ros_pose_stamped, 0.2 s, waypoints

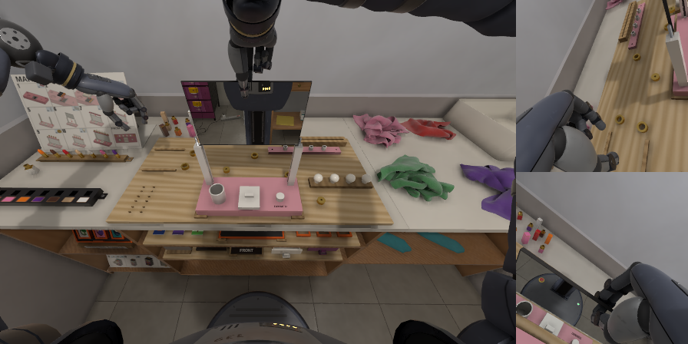R 492 28 1156, 14 2 -99, 99 3 15, 0, tips 15 40 123, 23 52 125, 6 52 125, -10 43 55, -22 42 51. L 564 355 1034, 0 0 -100, -64 77 0, 20, tips 16 -23 125, 15 -72 126, 6 -43 74, -10 -40 66, -21 -39 59. Base. Head 0 48. Camera 129 0 1306, 67 0 -74, 0 -100 0
right_pose: {position: {x: 0.4921, y: 0.0276, z: 1.1555}, orientation: {x: 0.695, y: 0.716, z: 0.058, w: 0.044}}
right_gripper: {position: 0.0000}
right_thumb: {thumb_x: 0.0153, thumb_y: 0.0395, thumb_z: 0.1227}
right_index: {index_x: 0.0234, index_y: 0.0524, index_z: 0.1248}
right_middle: {middle_x: 0.0062, middle_y: 0.0520, middle_z: 0.1245}
right_ring: {ring_x: -0.0104, ring_y: 0.0434, ring_z: 0.0555}
right_little: {little_x: -0.0222, little_y: 0.0422, little_z: 0.0508}
left_pose: {position: {x: 0.5636, y: 0.3553, z: 1.0340}, orientation: {x: -0.341, y: 0.940, z: 0.000, w: 0.001}}
left_gripper: {position: 0.0198}
left_thumb: {thumb_x: 0.0155, thumb_y: -0.0227, thumb_z: 0.1250}
left_index: {index_x: 0.0148, index_y: -0.0718, index_z: 0.1257}
left_middle: {middle_x: 0.0063, middle_y: -0.0432, middle_z: 0.0736}
left_ring: {ring_x: -0.0101, ring_y: -0.0401, ring_z: 0.0659}
left_little: {little_x: -0.0211, little_y: -0.0393, little_z: 0.0594}
base: {forward: 0.0000, left: 0.0000, turn_left: 0.000}
head: {pan: 0.001, tilt: 0.837}

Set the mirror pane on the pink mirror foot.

right_pose: {position: {x: 0.4913, y: 0.0278, z: 1.1524}, orientation: {x: 0.695, y: 0.716, z: 0.058, w: 0.045}}
right_thumb: {thumb_x: 0.0236, thumb_y: 0.0886, thumb_z: 0.0847}
right_index: {index_x: 0.0160, index_y: 0.0232, index_z: 0.1065}
right_middle: {middle_x: 0.0031, middle_y: 0.0242, middle_z: 0.1036}
right_ring: {ring_x: -0.0107, ring_y: 0.0437, ring_z: 0.0553}
right_little: {little_x: -0.0217, little_y: 0.0422, little_z: 0.0507}
left_pose: {position: {x: 0.5635, y: 0.3552, z: 1.0344}, orientation: {x: -0.341, y: 0.940, z: 0.000, w: 0.001}}
left_gripper: {position: 0.0199}
left_thumb: {thumb_x: 0.0157, thumb_y: -0.0228, thumb_z: 0.1250}
left_index: {index_x: 0.0145, index_y: -0.0714, index_z: 0.1256}
left_middle: {middle_x: 0.0063, middle_y: -0.0434, middle_z: 0.0739}
left_ring: {ring_x: -0.0102, ring_y: -0.0405, ring_z: 0.0656}
left_little: {little_x: -0.0211, little_y: -0.0394, little_z: 0.0589}
